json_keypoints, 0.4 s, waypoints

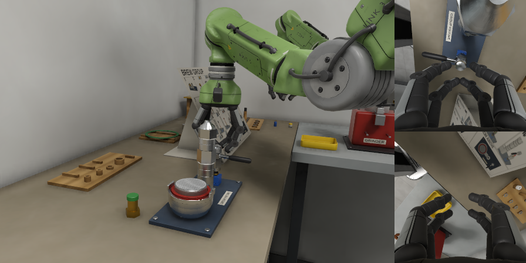R 404 -424 170, 0 0 -100, 90 -43 0, 31, tips 18 -23 146, 18 24 147, -18 24 147, -18 -24 147. L 355 90 99, 0 0 -100, 90 44 0, 33, tips 19 25 147, 18 -24 147, -18 -7 148, -18 7 148. Base. Camera -9 682 287, 57 -79 -22, -81 -59 3
{"right": {"points": [403.9, -423.7, 290.1, 381.0, -412.6, 170.1, 427.1, -434.7, 170.1], "thumb": [18.3, -23.4, 146.5], "index": [18.4, 23.8, 146.8], "middle": [-18.4, 23.6, 146.7], "ring": [-18.4, -23.8, 146.8]}, "left": {"points": [354.7, 89.8, 219.3, 378.3, 101.4, 99.2, 330.7, 78.1, 99.3], "thumb": [18.6, 24.6, 146.8], "index": [18.4, -24.4, 146.7], "middle": [-18.4, -6.9, 147.8], "ring": [-18.4, 6.5, 148.0]}, "base": [0.0, 0.0, 0.000]}

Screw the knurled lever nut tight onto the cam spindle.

{"right": {"points": [403.2, -424.7, 290.0, 380.3, -413.4, 170.0, 426.5, -435.6, 170.0], "thumb": [18.2, -23.6, 146.5], "index": [18.4, 23.7, 147.0], "middle": [-18.4, 23.3, 146.6], "ring": [-18.4, -23.7, 146.8]}, "left": {"points": [354.4, 89.4, 219.8, 375.6, 99.6, 99.8, 333.3, 78.9, 99.8], "thumb": [18.6, 20.5, 146.8], "index": [18.4, -20.9, 146.7], "middle": [-18.4, -4.4, 147.0], "ring": [-18.4, 4.0, 147.2]}, "base": [0.0, -0.1, 0.000]}
